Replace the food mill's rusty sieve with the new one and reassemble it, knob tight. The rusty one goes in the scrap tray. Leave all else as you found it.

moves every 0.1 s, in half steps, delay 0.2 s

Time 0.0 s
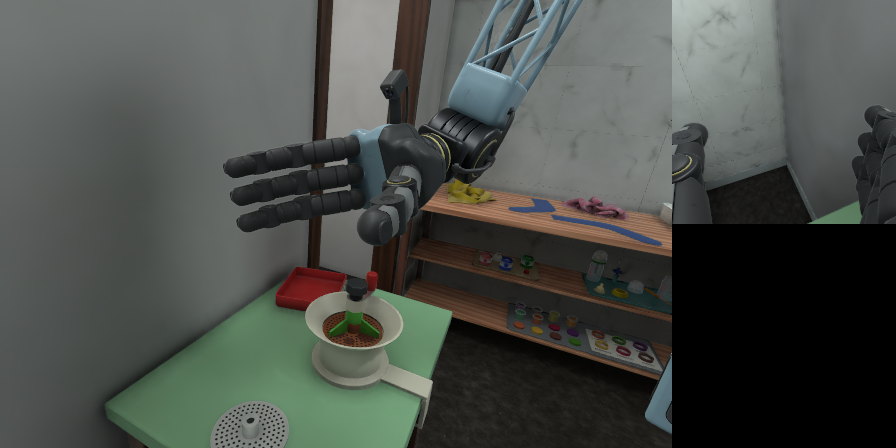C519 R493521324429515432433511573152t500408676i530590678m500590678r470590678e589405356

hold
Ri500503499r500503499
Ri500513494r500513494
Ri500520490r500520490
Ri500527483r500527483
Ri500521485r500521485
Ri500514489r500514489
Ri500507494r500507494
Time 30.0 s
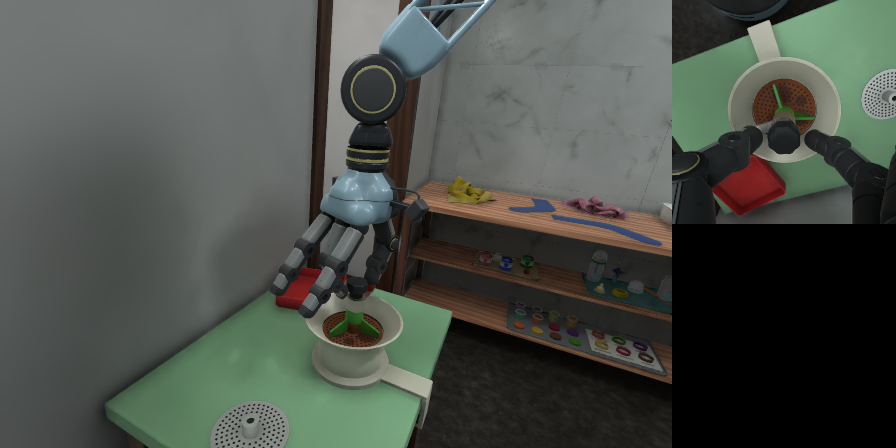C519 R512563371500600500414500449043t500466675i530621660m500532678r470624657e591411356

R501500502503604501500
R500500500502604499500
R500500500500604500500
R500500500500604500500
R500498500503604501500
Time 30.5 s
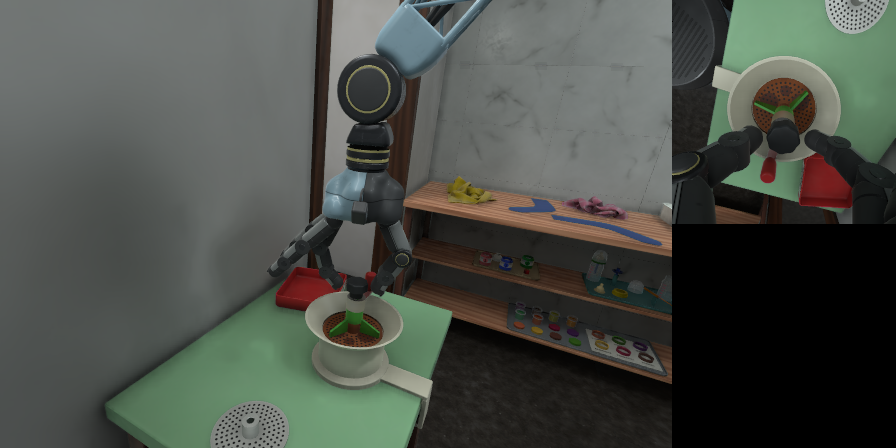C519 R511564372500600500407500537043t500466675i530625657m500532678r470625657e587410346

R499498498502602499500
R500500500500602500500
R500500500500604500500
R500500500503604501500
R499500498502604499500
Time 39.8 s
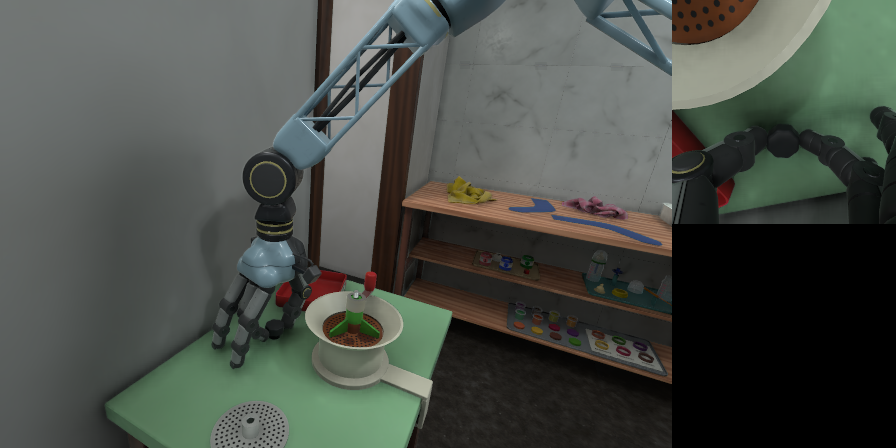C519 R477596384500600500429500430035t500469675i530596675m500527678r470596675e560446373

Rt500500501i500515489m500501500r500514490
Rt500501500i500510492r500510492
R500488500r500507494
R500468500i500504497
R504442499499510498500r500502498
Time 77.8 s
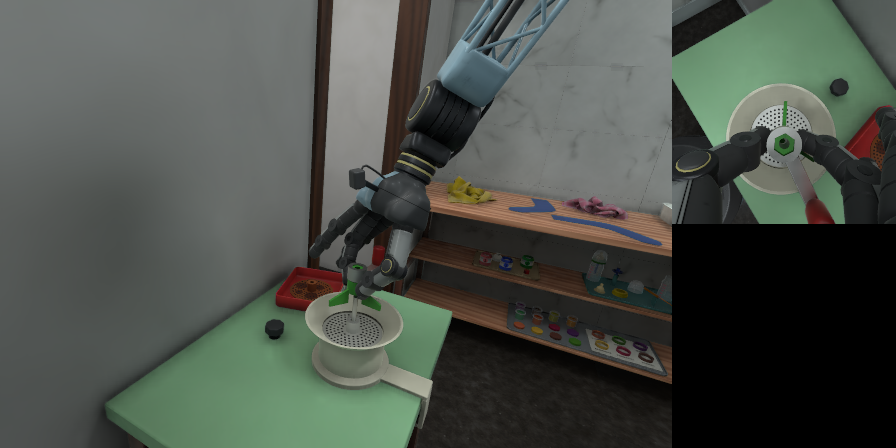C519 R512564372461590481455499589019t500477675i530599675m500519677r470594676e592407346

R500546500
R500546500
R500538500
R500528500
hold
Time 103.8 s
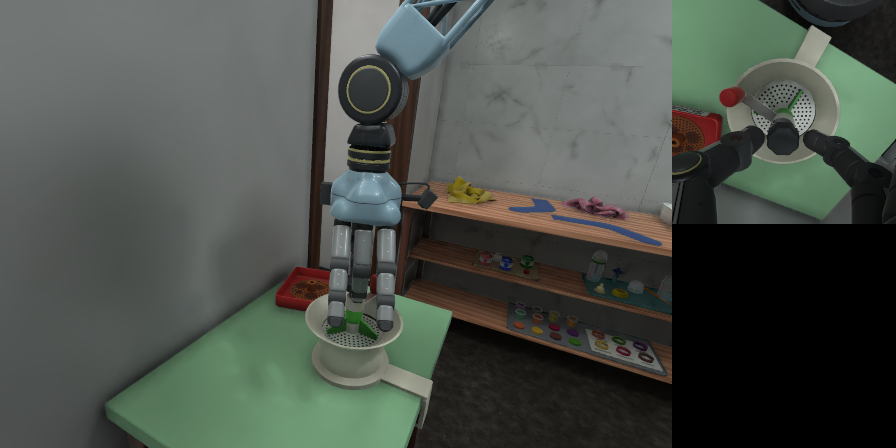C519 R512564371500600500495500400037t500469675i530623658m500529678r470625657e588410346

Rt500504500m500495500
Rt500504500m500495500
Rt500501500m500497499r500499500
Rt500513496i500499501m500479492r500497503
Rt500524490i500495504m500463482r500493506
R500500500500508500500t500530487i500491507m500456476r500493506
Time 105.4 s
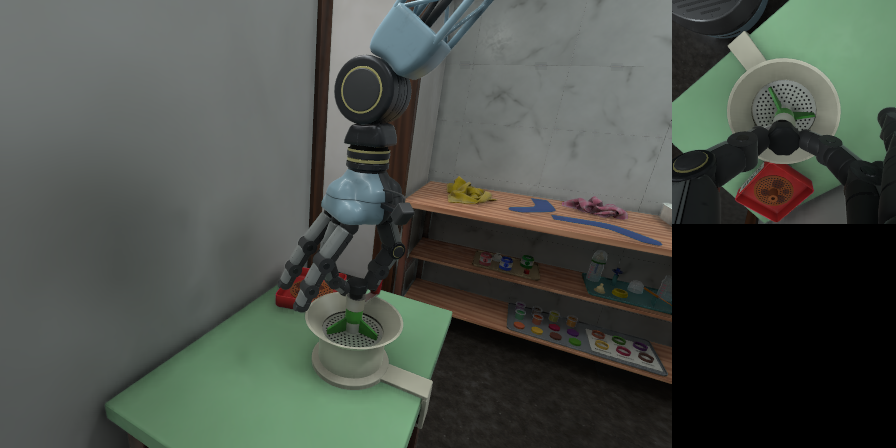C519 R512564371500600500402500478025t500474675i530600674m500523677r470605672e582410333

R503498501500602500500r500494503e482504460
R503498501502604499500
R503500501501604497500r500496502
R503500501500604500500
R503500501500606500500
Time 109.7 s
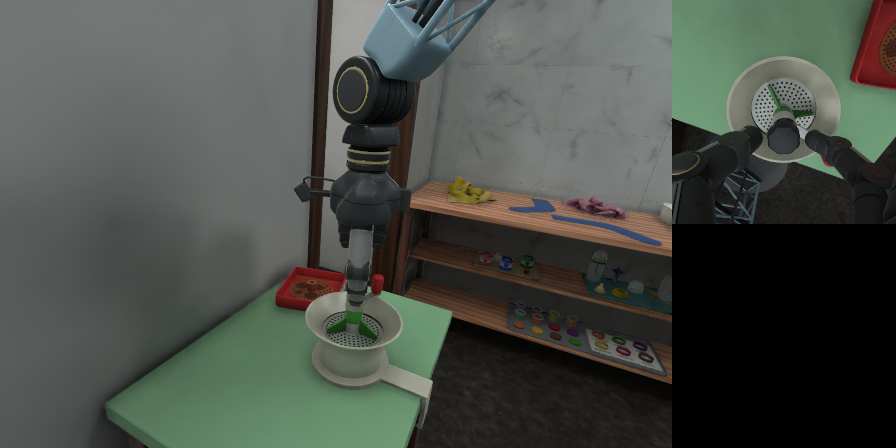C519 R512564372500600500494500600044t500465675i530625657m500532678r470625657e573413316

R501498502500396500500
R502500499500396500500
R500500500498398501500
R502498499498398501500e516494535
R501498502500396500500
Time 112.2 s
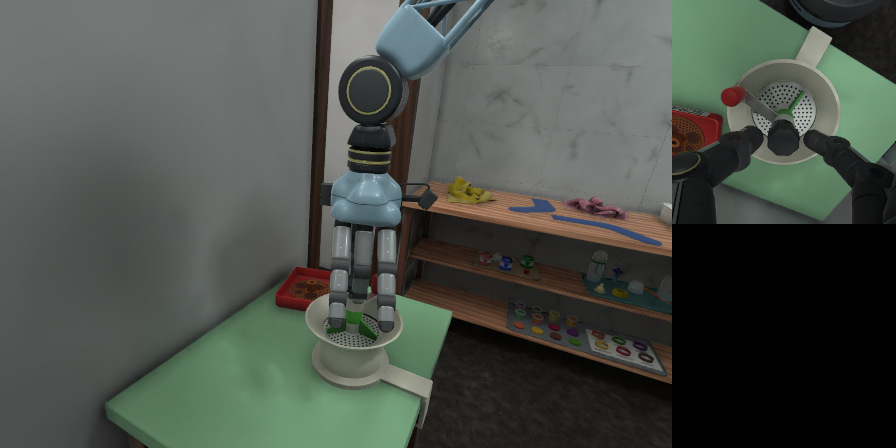C519 R512564371500600500495500400039t500468675i530625657m500529678r470625657e587410346

Rt500504500m500496500
Rt500504500m500496500
Rt500501500m500500501
Rt500509497i500499501m500485495r500497502
Rt500520492i500495504m500468486r500493506
Rt500529487i500491507m500456476r500492506
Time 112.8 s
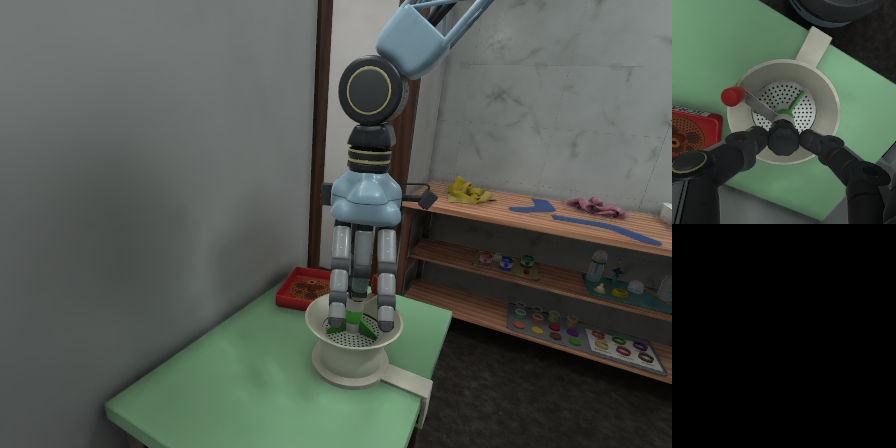C519 R512564371500600500495500400029t500473675i530624657m500524678r470623658e587410346

Ri500492506r500492506
R500498500500514500500t500529488i500492506m500457477r500492506
R500498500500540500500i500492505r500492505
R500498500500568500500i500492505r500492505
R500498500500588500500i500492505r500492505
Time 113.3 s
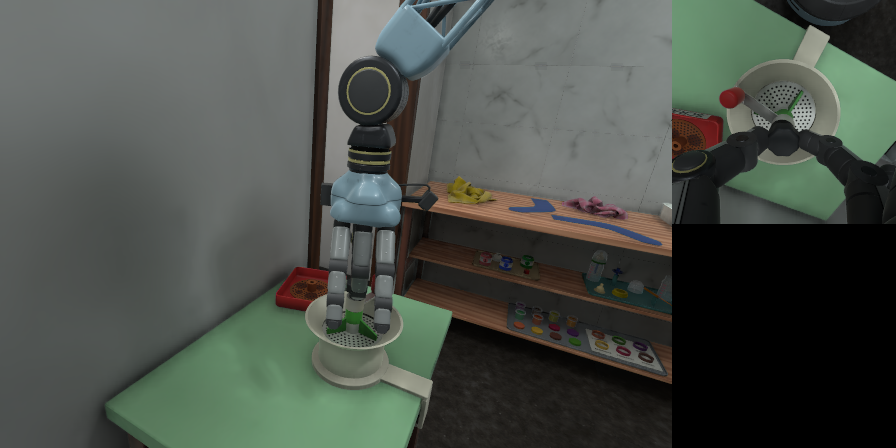C519 R512564371500600500483500401025t500475675i530612667m500523677r470611667e587410345

R500498500503600501500i500492505r500492505
R501498502503602501500i500492505r500492505e485500457
R501498502502602499500i500492504r500491504
R501498502500604500500
R501498502500604500500i500496502m500456476r500496502
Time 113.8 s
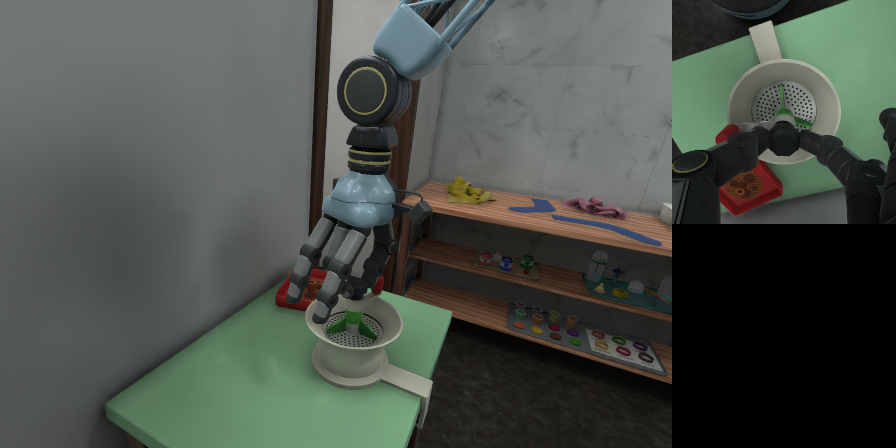C519 R512564371500600500416500446025t500475675i530600674m500523677r470599674e583410337

R501498502502602499500i500497501
R501498504502602499500e481504458
R501498504502604499500
R503498503500604500500
R503500503500604500500
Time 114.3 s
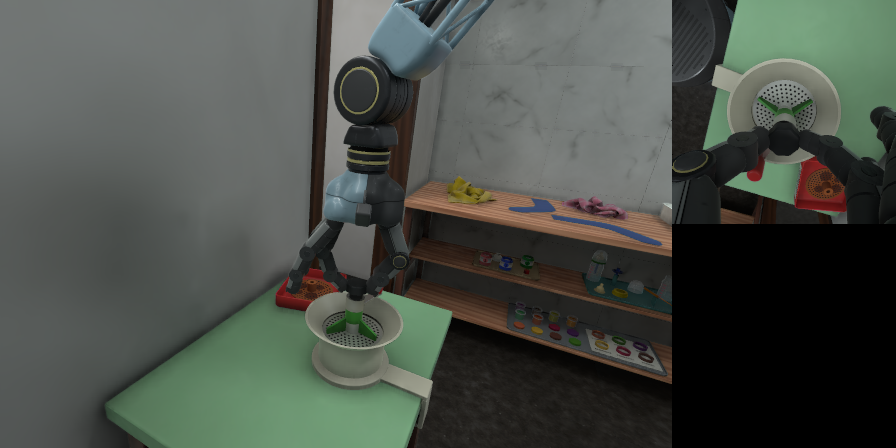C519 R512564371500600500406500534025t500475675i530595676m500523677r470595676e579410327

R503500503500604500500
R503498503502606499500e477512453
R503500503499608498500
R504500500499608498500
R504500500500608500500
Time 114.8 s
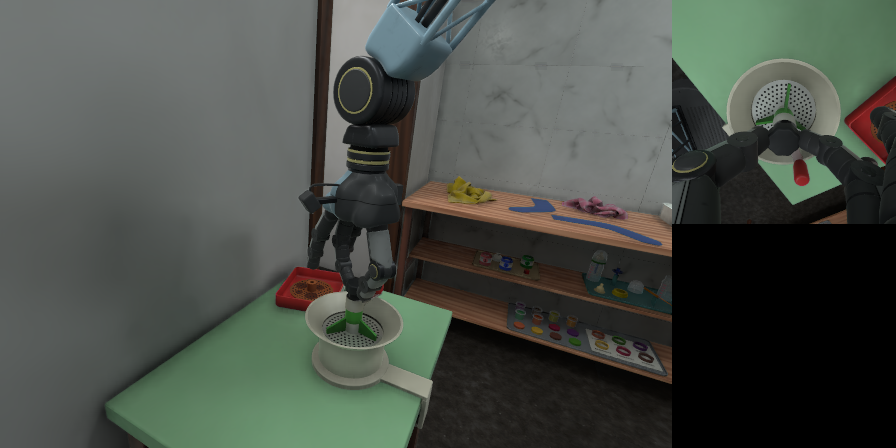C519 R511564371499600500470500595025t500475675i530595676m500523677r470595676e574413318

R504500500502608499500
R504500500501608497500e475522448
R504500500499608498500
R504500500500606500500
R502500499500604500500e473526448
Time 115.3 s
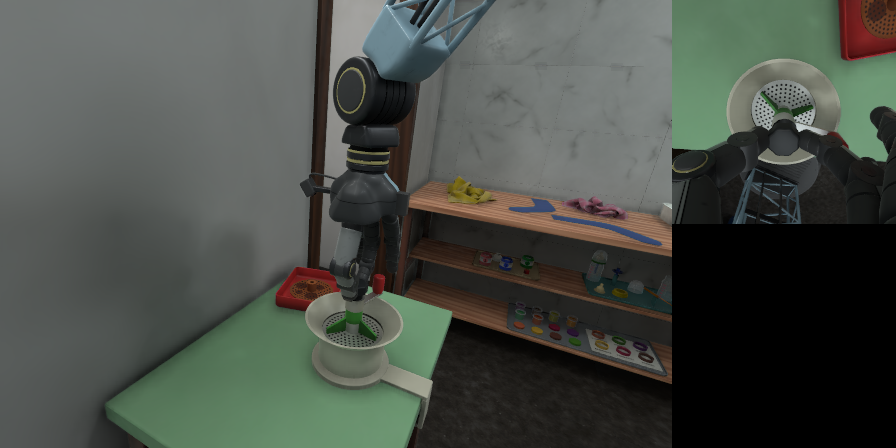C519 R511564372500600500560500580025t500475675i530595676m500523677r470595676e568417306

R502500499499602498500
R502500499501602497500
R502500499502594499500
R502500499500582500500
R500500500500564500500
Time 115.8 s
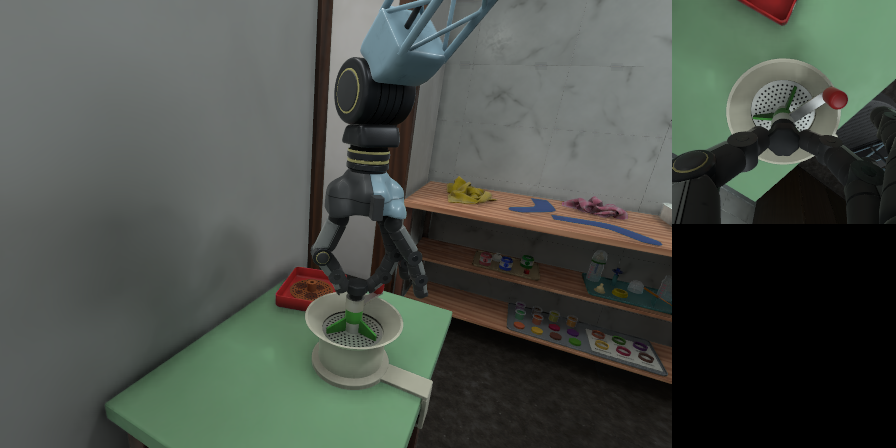C519 R512564372500600500600500503025t500475675i530595676m500523677r470595676e562424294

R500500500500548500500
R500500500500530500500
hold
hold
R499500496t500527488m500458478
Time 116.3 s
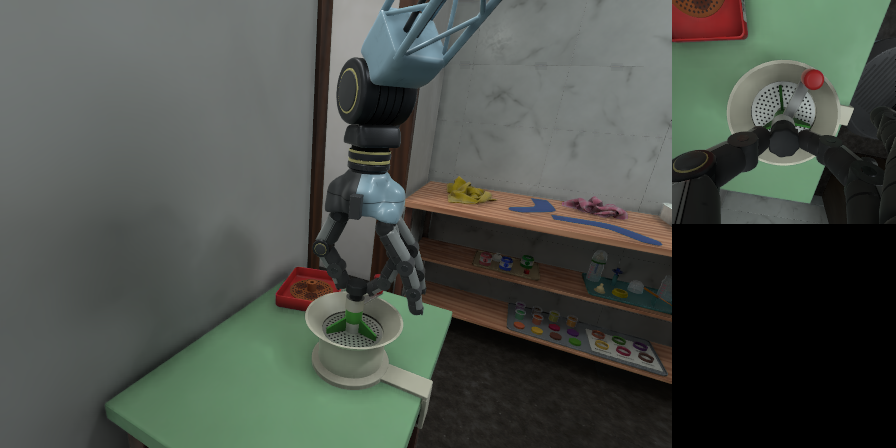C519 R512564372500600500595500468025t500475675i530595676m500523677r470595676e559428290

Rt500513496m500478492
Rt500499500m500499500
Rm500501500
hold
Rt500499500
Rt500499500m500500499
Rt500495500i500504498m500504500r500504498
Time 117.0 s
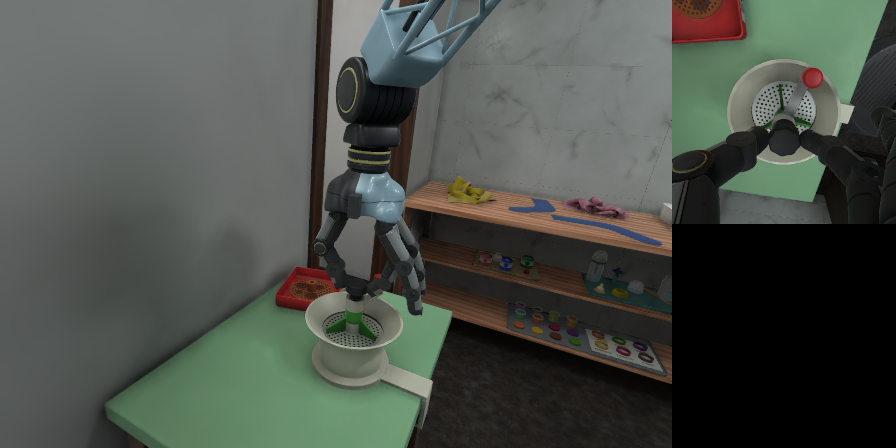C519 R512564372500600500594500467030t500473675i530595676m500526678r470595676e559428290

Rt500489500i500515492m500510500r500516491
Rt500487500i500517491m500513500r500522487
Rt500489500i500516490m500511500r500519488
Ri500514490r500514490
Ri500512491r500508493
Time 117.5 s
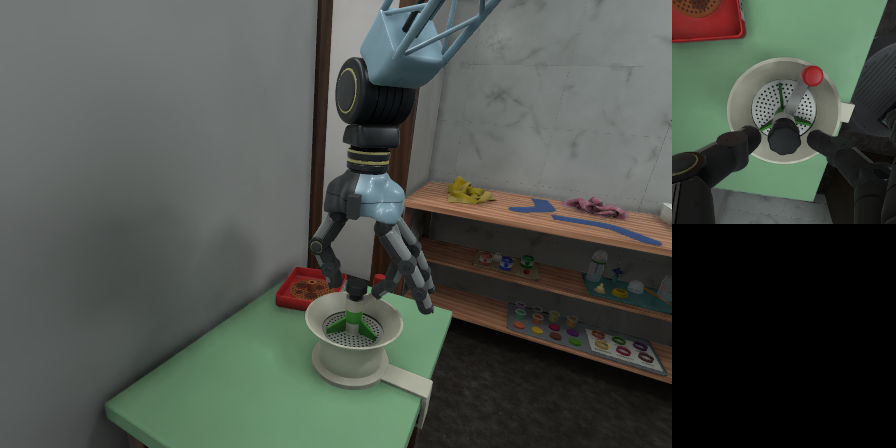C519 R512565372500600500594500467054t500461675i530611667m500538678r470615665e559428290

Rm500501500r500505495
Ri500505496r500503497
R500488500
R501470502e511492489
R503448501
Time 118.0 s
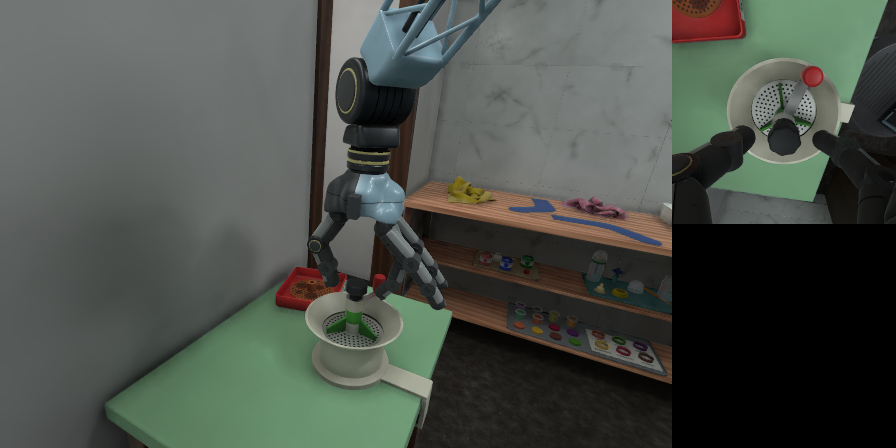C519 R512564372500600500594500467059t500458675i530624658m500540678r470624657e560427290

R502432499
R500424500
R500422500
R500430500
R501444502
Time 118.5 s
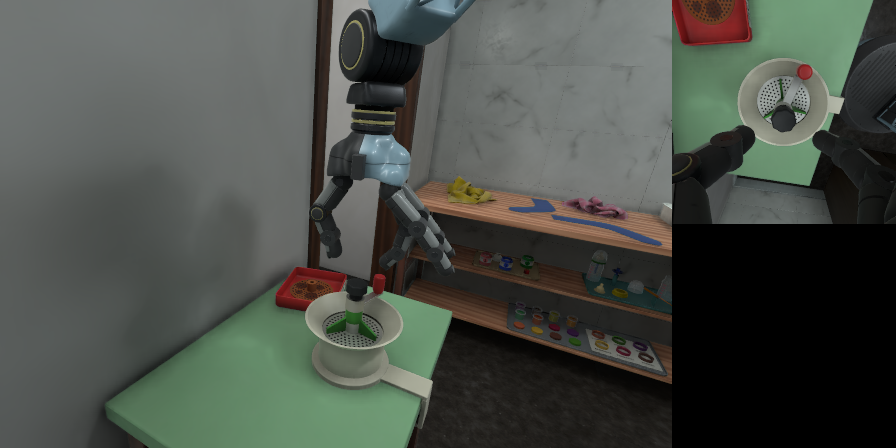C519 R512548372499600500594501467060t500458675i530624657m500540678r470624657e568421287

R502466499
R500486500
hold
hold
hold
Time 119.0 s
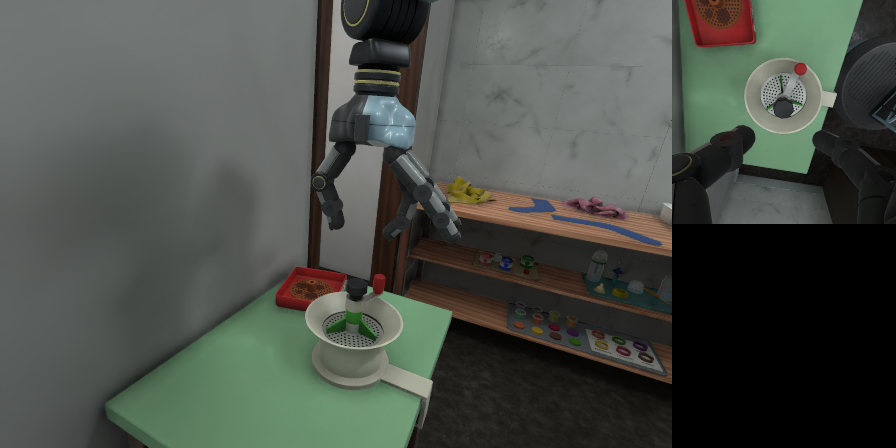C519 R512539372500600500594500467060t500458675i530624657m500540678r470624657e572418287

hold
hold
hold
R500500500
hold
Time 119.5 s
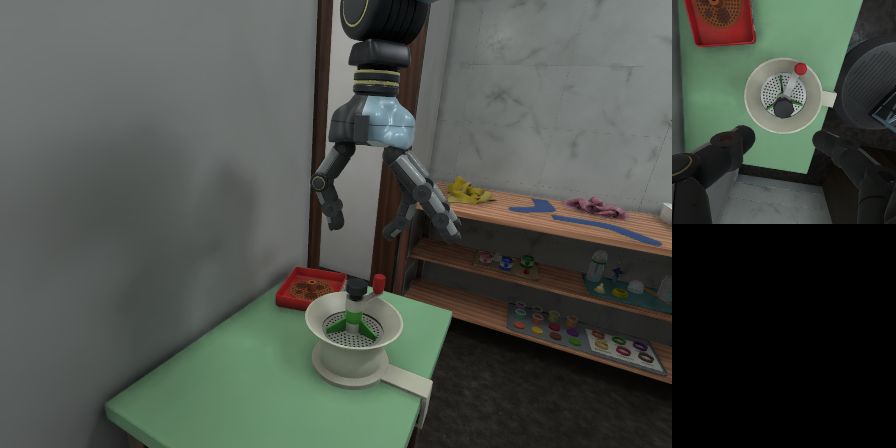C519 R512540372500600500594500467060t500458675i530624657m500540678r470624657e572418287

hold
hold
hold
hold
hold
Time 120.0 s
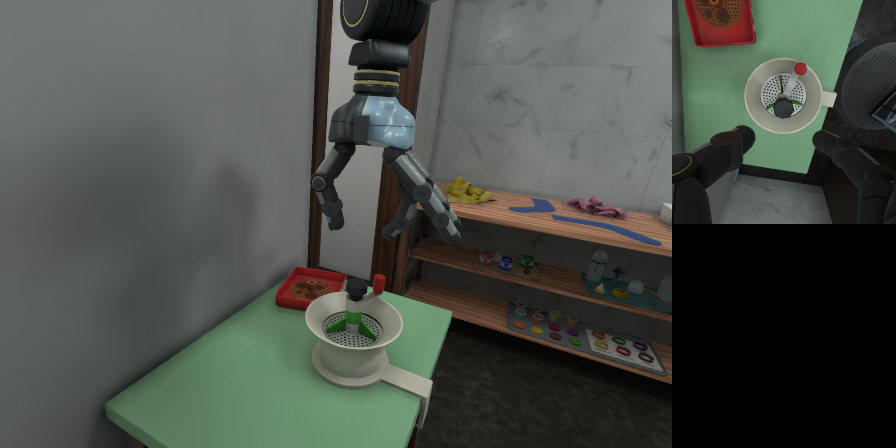C519 R512540372500600500594500467060t500458675i530624657m500540678r470624657e572418287

done
